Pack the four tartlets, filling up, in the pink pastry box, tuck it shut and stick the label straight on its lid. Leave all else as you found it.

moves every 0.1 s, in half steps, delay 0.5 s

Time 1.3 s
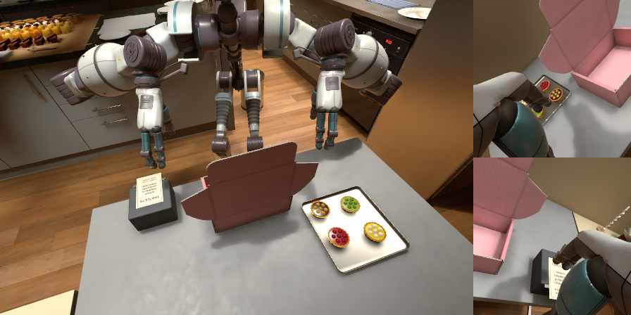C546 R439613374500600500494500400119t521486652i530630654m506630655e341597446 L558614388500600501505499600119t522514652i530370654m506370654e641625462

hold
R500496500 L500496500
R500488500e508508498 L500488500e502486501
R500478500e513508498 L500478500e503472504
R502468501e514500499 L500468500e503462506
R499458502e513488500 L499460502e502456505
R499450502e513480500 L499450502e501450503
R500444500e515474497 L500442500e500448500
R501444498e514472496 L500444500e499450497
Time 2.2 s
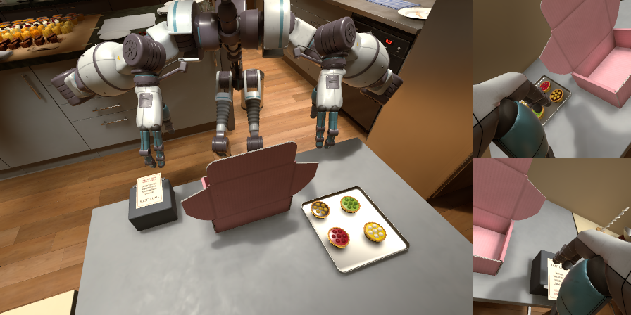C546 R440611374500600500495500400119t521486652i530630654m506630655e342598445 L558612388500600501505499600119t522514652i530370654m506370654e641624461

R500452500e510470498 L501452498498500499500e499454502
R500456500e508470502 L501456498e500456504
R500454500497500501500e509468500 L500452500e499454502
R500454500e508468502 L500454500e501456503
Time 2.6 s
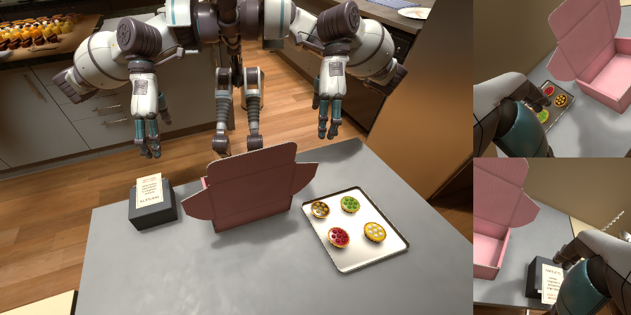C546 R439601374500600500495500400119t521486652i530630654m506630655e345596445 L557602388500600501506499600119t522514652i530370654m506370654e641614462

R500456500e508468502 L500456500e501456503
R500456500e509466500 L500456500e501456503
R500458500e508466502 L500458500e500458504
R500458500e507466504 L500458500e500456504
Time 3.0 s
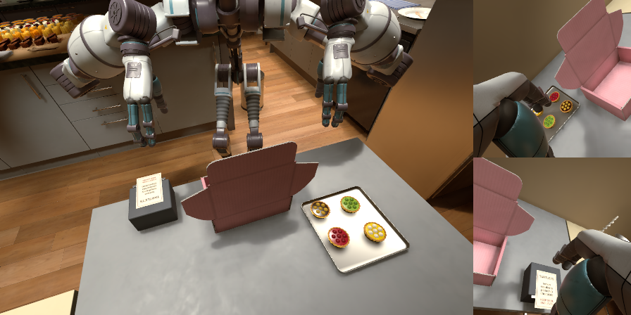C546 R439591374500600500494500400119t521486652i530630654m506630655e347589445 L558591388500600500506500600119t522514652i530370654m506370654e641604462

R500456500e508464502 L500456500e500454504
R500454500e508464502 L500454500e500454504
R500454500e508462502 L500454500e500454504
R500456500e507462504 L500456500e501454507
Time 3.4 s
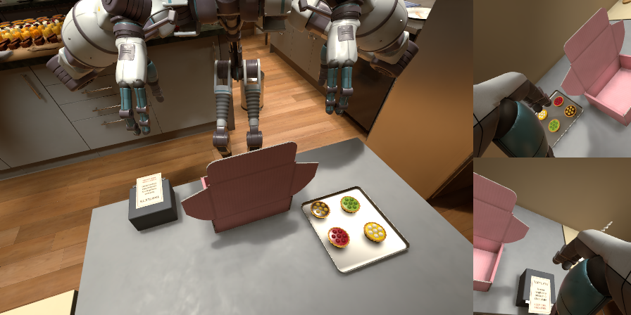C546 R439581374500600499494499400119t521486652i530630654m506630655e349582445 L558582388500600500506500600119t522514652i530370654m506370654e640594462

R500458500e508464506 L500458500e500454509
R500456500e508462506 L499456502e500452509
R500456500e510464507 L499456502e500452509
R500460500e511468508 L500460500e499454511
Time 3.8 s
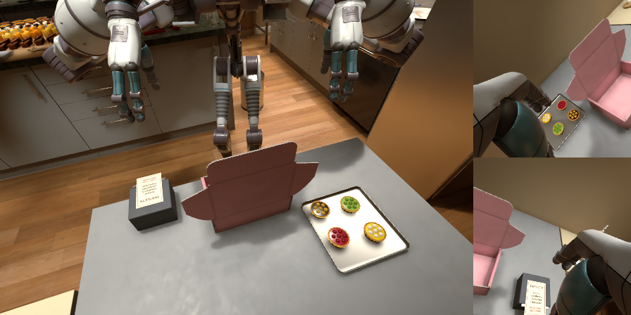C546 R439571374500600499494499400119t521486652i530630654m506630655e350575446 L558572388500600500506500600119t522514652i530370654m506370654e640584463

R500468500e510470512 L501466498e499456515
R500480500502500501500e508474518 L500478500e500460521
Re510492512 L500492500502500501500e500476516
R500502500 L500500500
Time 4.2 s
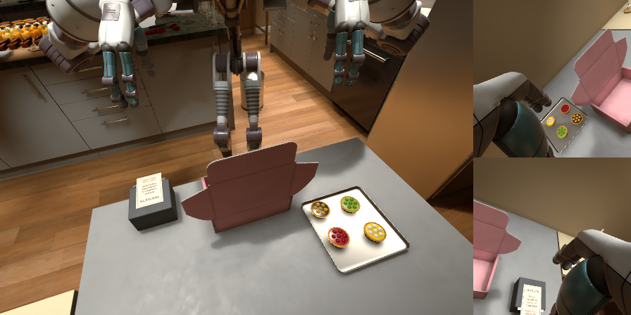C546 R439562374500600499494499400119t521486652i530630654m506630655e352567447 L558563388500600500506500600119t522514652i530370654m506370654e640574464

hold
R501496498500500500500 L499496497
hold
R500496500
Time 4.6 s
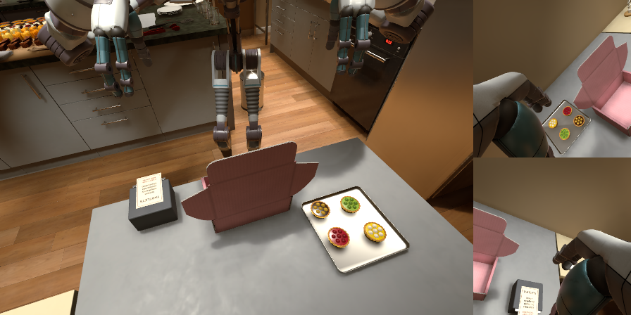C546 R439556374500600500495500400119t521486652i530630654m506630655e354560449 L558557388500600500505500600119t522514652i530370654m506370654e640565467

B500499501
B502494509
L500498500 B505487523
B509479536
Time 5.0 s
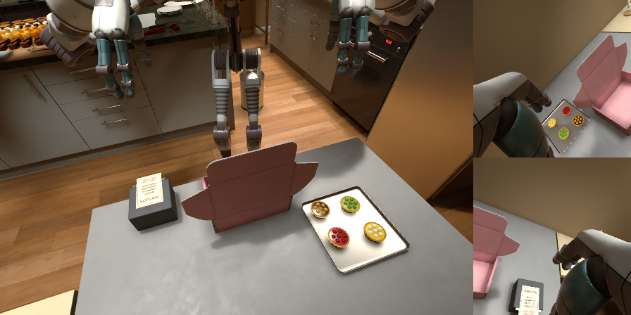C546 R440557374500600500495500400119t521486652i530630654m506630655e355561450 L557557388500600501506499600119t522514652i530370654m506370654e640564468

B511473544
B511472546
B510475541
B508482530
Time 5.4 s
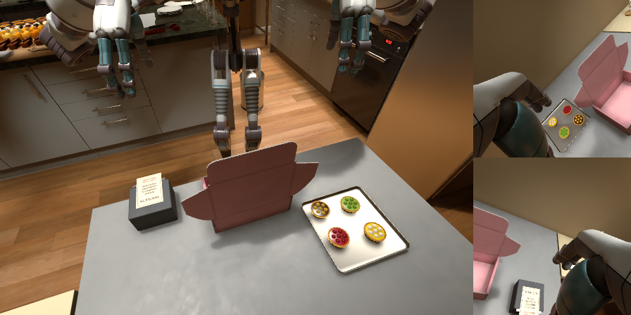C546 R441556373500600500496500400119t521486652i530630654m506630655e355561449 L559557389499600501504499600119t522514652i530370654m506370654e640564469

B504491516
hold
hold
hold
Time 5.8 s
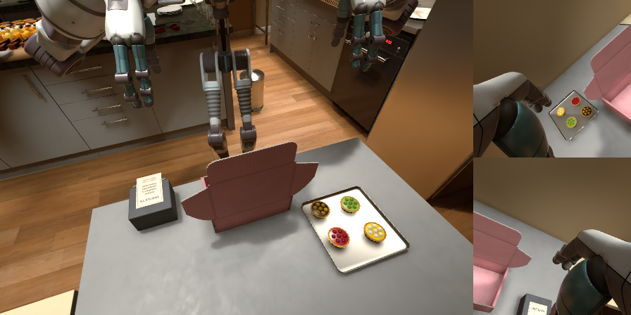C546 R451557364500600500509500400119t521486652i530630654m506630655e357561429 L566557395500600501491499600119t522514652i530370654m506370654e637564484

hold
hold
hold
hold
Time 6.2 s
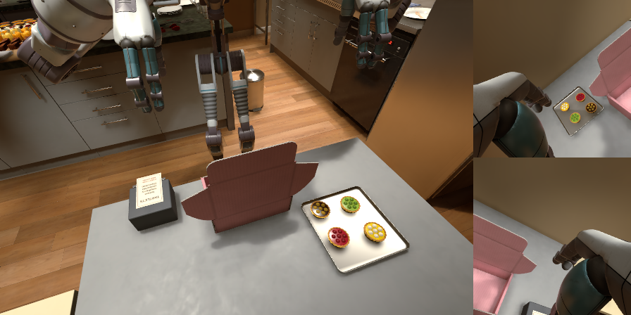C546 R455557361500600500513500401119t521486652i530630654m506630655e358561420 L568557397499600501487499599119t522514652i530370654m506370654e635564491

hold
hold
hold
hold
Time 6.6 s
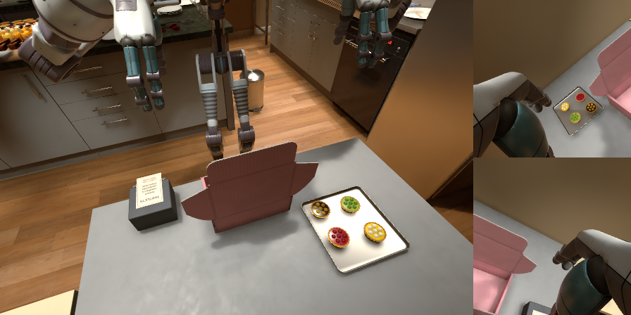C546 R455557361500600500513500401119t521486652i530630654m506630655e358561420 L568557397500600501487499599119t522514652i530370654m506370654e635564491

L503500495500502500500
R500500500 L509502484502504501500
L516504470503508499500
L522506455504510500500
L528508443504514500500
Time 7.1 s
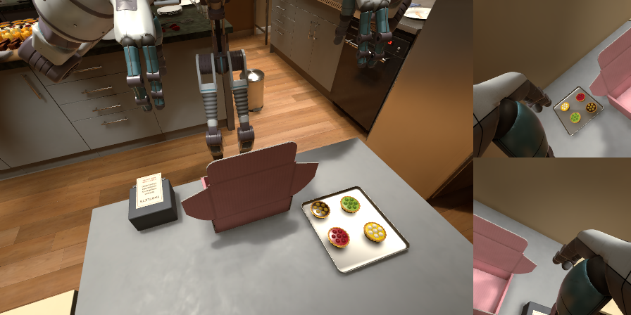C546 R455557361500600500513500401119t521486652i530630654m506630655e358561420 L569557397499600501487499599119t522514652i530370654m506370654e635564491

L537510431504518502500
L542516425504520502500
L548518419502520501500
L553522415500522500500
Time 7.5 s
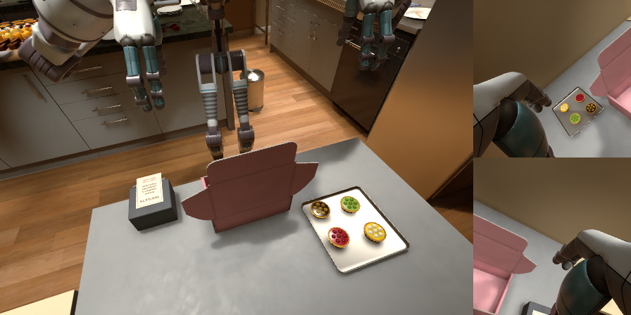C546 R455557361500600500513500401119t521486652i530630654m506630655e358561420 L570558394500600502490498600119t522514652i530370654m506370654e634564489

L556526412499522502500
L558530413497522501500
L558534418496522500500
L554534425494520499500e486498472
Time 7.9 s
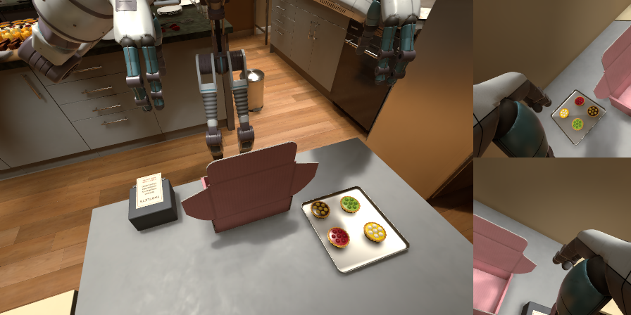C546 R455557361500600500513500401119t521486652i530630654m506630655e358561420 L577560380499600506503494600119t522514652i530370654m506370654e632565484

L552534433494518499500e488496476
L548532440492516498500e488496476
L541532449494512499500e488500480
L535524460495510497500
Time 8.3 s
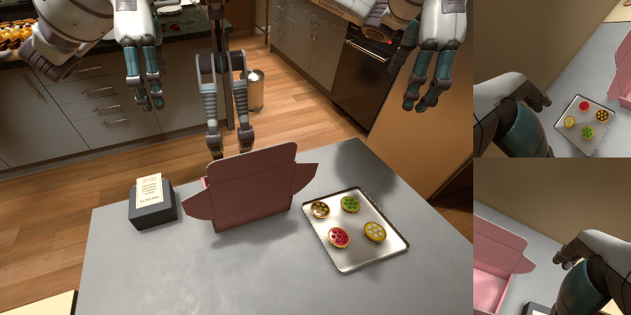C546 R455557361500600500513500401119t521486652i530630654m506630655e358561420 L589565362498600507520494598119t522514652i530370654m506370654e628566476

L525518470495508497500
L516514483
L508506493
L503500499498500499500
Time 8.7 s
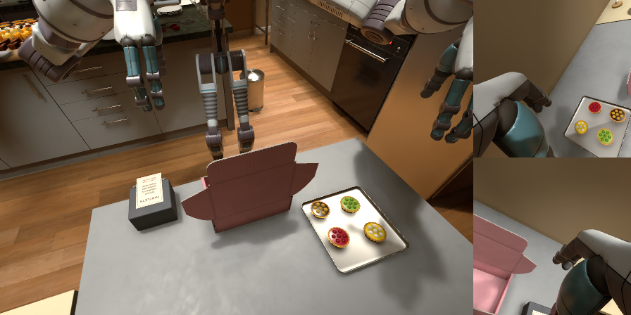C546 R455557361500600500513500401119t521486652i530630654m506630655e358561420 L600573347498600504533497594119t522514652i530370654m506370654e624566469

L500500500
hold
hold
L488518501500506500500t500497501i500503501m500503500
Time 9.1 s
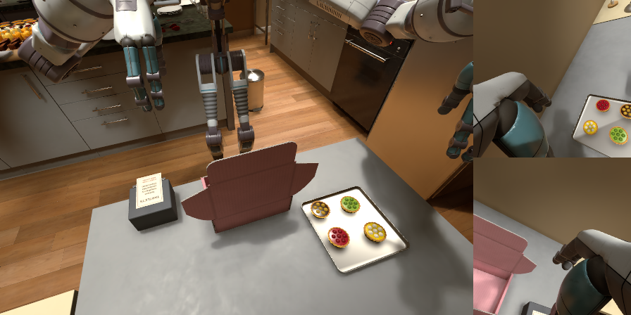C546 R455557361500600500513500401119t521486652i530630654m506630655e358561420 L605577340499600501539500592119t522514652i530370654m506370654e622566466

L477538501500514500500t500494501i500507501m500507500
L465562502500520500500t500490501i500510501m500510500
L459574501500524500500t500489501i500510500m500511500
L453586502502522501500t500489500i500510500m500511500
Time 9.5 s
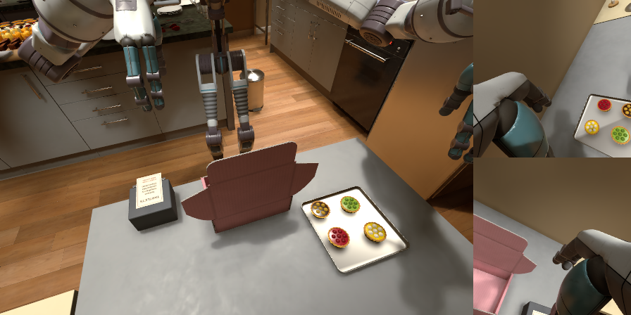C546 R455557361500600500513500401119t521486652i530630654m506630655e358561420 L606577340500600500539500592119t522514652i530370654m506370654e622566466

L451590503502516501500t500489500i500510500m500511500
L451590503500512500500t500490500i500510500m500511500
L448588504500512500500t500498500i500501500m500501500
L451588503500510500500t500488500i500507500m500504500e482534508
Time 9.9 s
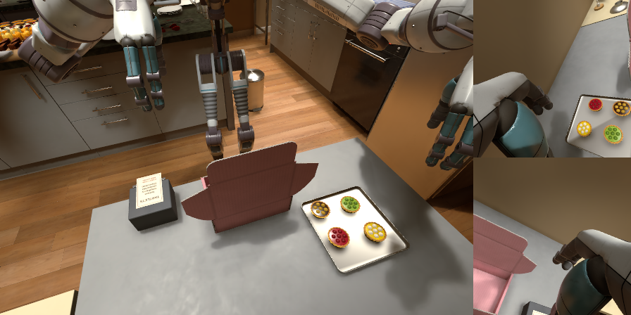C546 R455557361500600500513500401119t521486652i530630654m506630655e358561420 L600586340500600500548500588106t522506653i530380655m506378654e621569466

L453590502500510500500t500499500i500501500
L458588502500508500500t500497500i500503500m500505500
L462584503500506500500t500496500i500503500
L472568501t500484499i500510500m500505500
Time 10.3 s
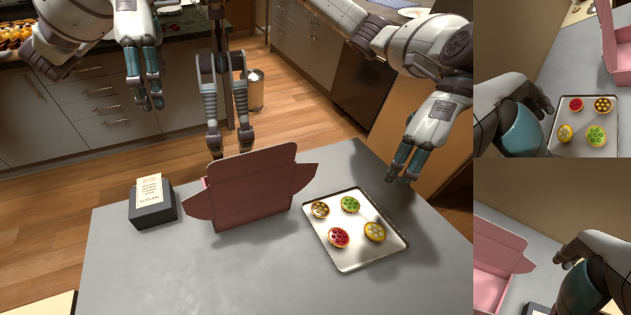C546 R455557361500600500513500401119t521486652i530630654m506630655e358561420 L590605341500600500559500581081t522493653i530392655m506392654e617578467

L483550502499504502500t499500500i500501500m500501500
L493526501
L497510501t500509500
hold
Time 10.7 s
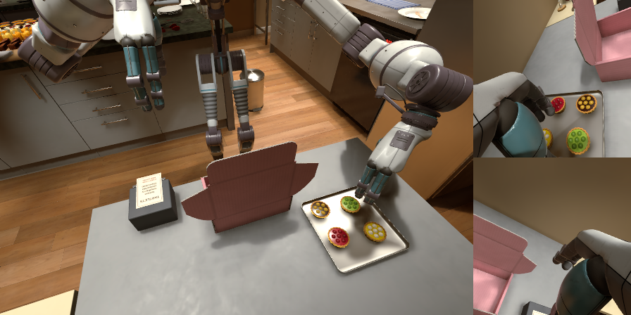C546 R455557361500600500513500401119t521486652i530630654m506630655e358561420 L580624341500600501564499577074t522489654i530394655m506394654e612585468

hold
L498518499
L496538500
L496548500
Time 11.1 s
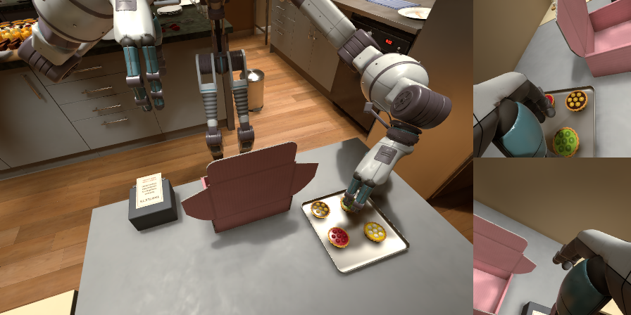C546 R455557361500600500513500401119t521486652i530630654m506630655e358561420 L577633341499600500565500576069t521486654i530397655m506396654e609590469

L498542499
L500538500
L500538500
L500530500
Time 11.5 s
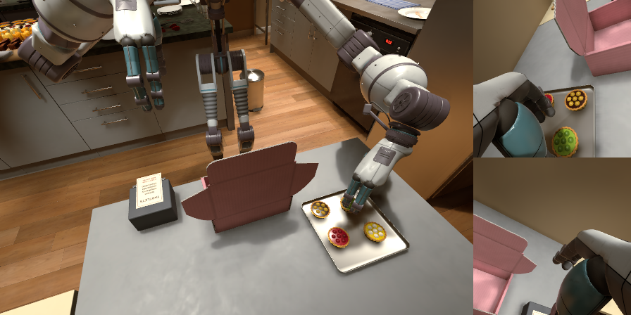C546 R455557361500600500513500401119t521486652i530630654m506630655e358561420 L577636341499600500565500576072t521488653i530396655m506396654e609590469

L500520500
hold
hold
L500510500501500498500
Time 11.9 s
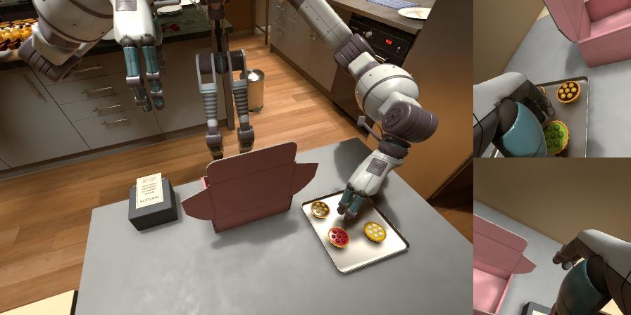C546 R455557361500600500513500401119t521486652i530630654m506630655e358561420 L576645341499600501565500576072t521488653i530396655m506396654e606593470

hold
hold
L501500503
L501492503t500497500i500501500m500502500
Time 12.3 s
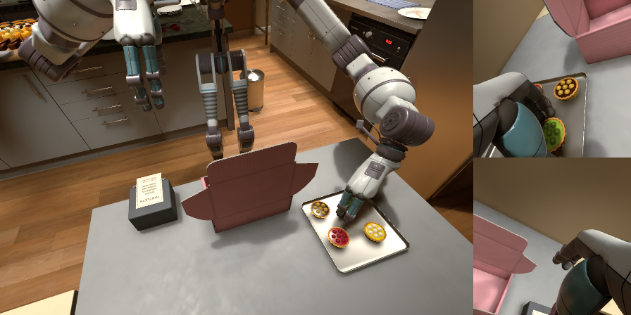C546 R455557361500600500513500401119t521486652i530630654m506630655e358561420 L576647341499600500565501576072t521488653i530396655m506396654e605595470

L501490503t500493500i500505500m500505500
Lt500490500i500509500m500508500
Lt500489500i500511500m500510500
Lt500499500i500501500m500501500
Lt500498500i500501500m500501500
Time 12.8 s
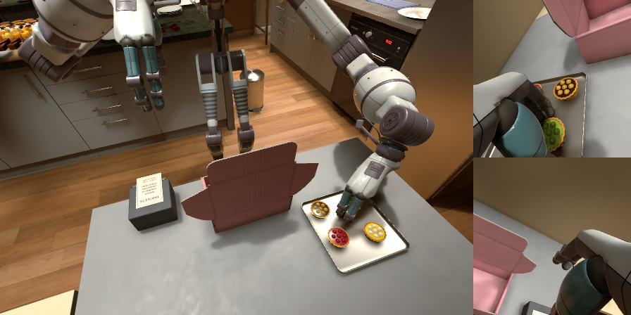C546 R455557361500600500513500401119t521486652i530630654m506630655e358561420 L576647341499600500565501576072t521488653i530396655m506396654e606595470

Lt500498500i500501500m500501500
hold
Lt499500500m500501500
Lm500504500
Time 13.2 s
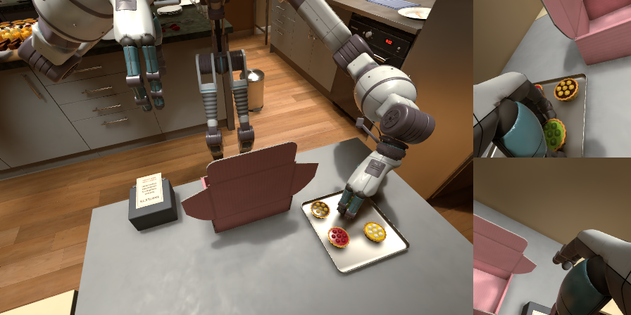C546 R455556361500600500513500401119t521486652i530630654m506630655e358561420 L576646342499600500565500576052t522478653i530405655m506405654e606594470

Lt500497500i500503500m500501500
Lt501495500
L500496500i500503499
L497476505500502500500t501495499i500503499m500502499
L492452514499504497500
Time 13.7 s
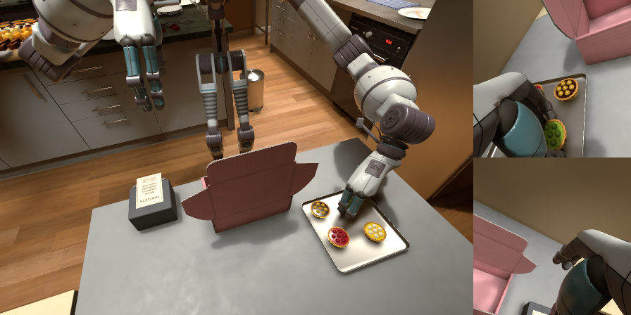C546 R455557361500600500513500401119t521486652i530630654m506630655e358561420 L576646342500600500565500576052t521478653i530406655m506405655e606594470

L481434535497512494500
L466432559496522491500m500501500
L451444578496528491500e541482542
L440456586497532489500
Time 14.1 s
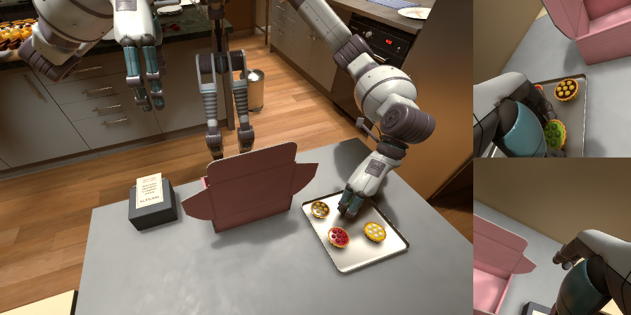C546 R455557361500600500513500401119t521486652i530630654m506630655e358561420 L576645342499600500565500576050t521477654i530407655m506406655e606594470

L424464575497530489500
L409464551497526489500
L397466518499520493500
L392468490500514496500
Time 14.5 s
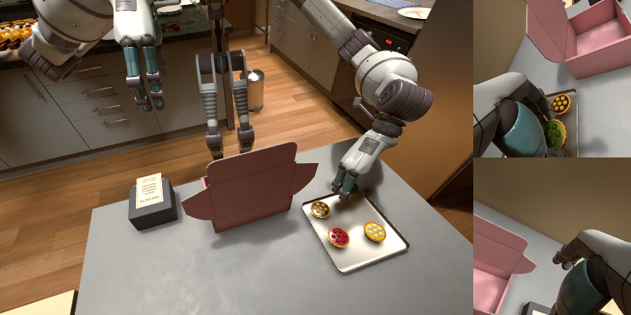C546 R455557361500600500513500401119t521486652i530630654m506630655e358561420 L571632350505600497574499568050t522477653i530407654m506406654e612591475

L388474472501510498500
L389482466501510498500
L391486462499510497500
L394490461496508498500
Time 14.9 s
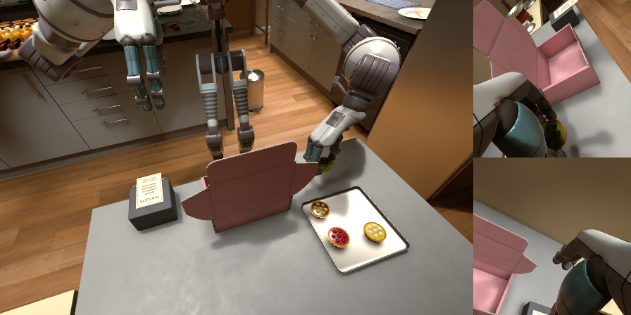C546 R455556361500600500513500401119t521486652i530630654m506630655e358561420 L556624364513599491585494552050t522477653i530407654m506406654e617589480

L396498460496508498500
L403504461497508496500
L425516471499506497500
L451524481498504499500
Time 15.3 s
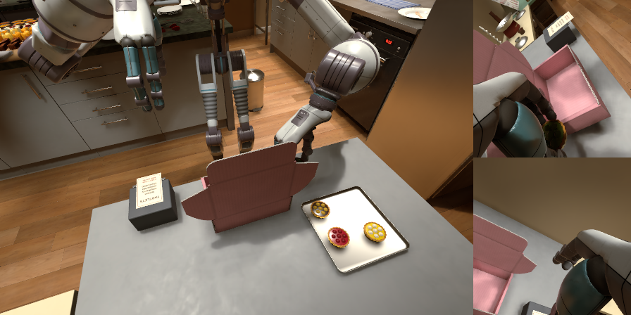C546 R455557361500600500513500401119t521486652i530630654m506630655e358561420 L532619358514599491589491545050t522477653i530407654m506406654e606591466

L479520493
hold
hold
hold
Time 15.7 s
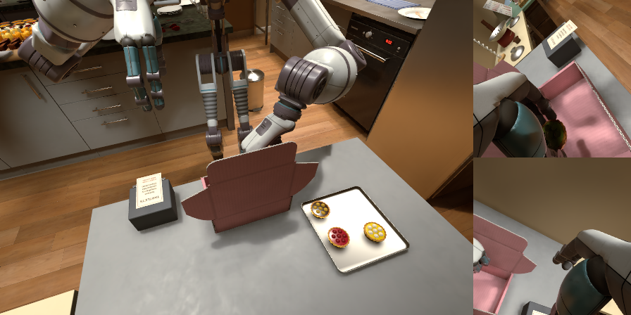C546 R455557361500600500513500401119t521486652i530630654m506630655e358561420 L511619350516598489591490540050t522477653i530407654m506406654e591592452

L504524497
L508548493501498498500
L513568493
L514570491
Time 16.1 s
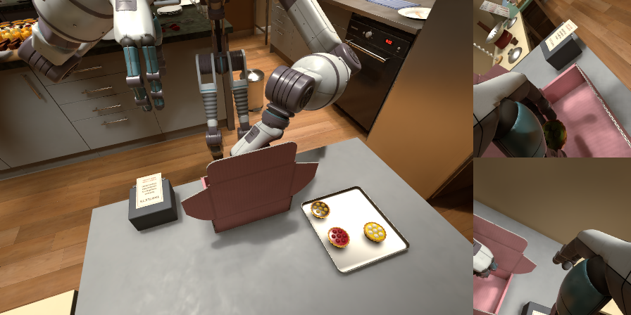C546 R455556361500600500513500401119t521486652i530630654m506630655e358561420 L507622348516598488592490539050t522477653i530407654m506406654e586593449

L514566491
L510556494
L509542496
L505530498500500500500t500497500i500502500
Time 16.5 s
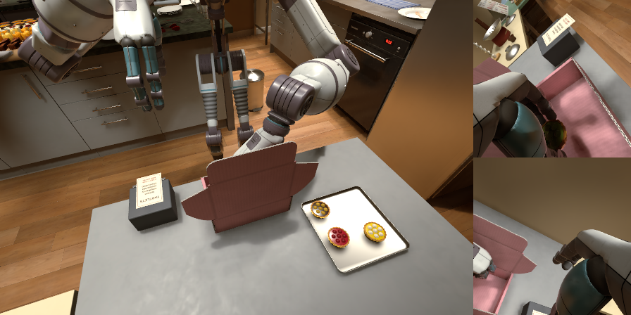C546 R455557361500600500513500401119t521486652i530630654m506630655e358561420 L508629347517598489591489540050t522477653i530407654m506406654e586595450

L503516499t500499500i500501500m500501500
Lt500501500i500499500m500499500
hold
Lt500501500i500499500m500498500
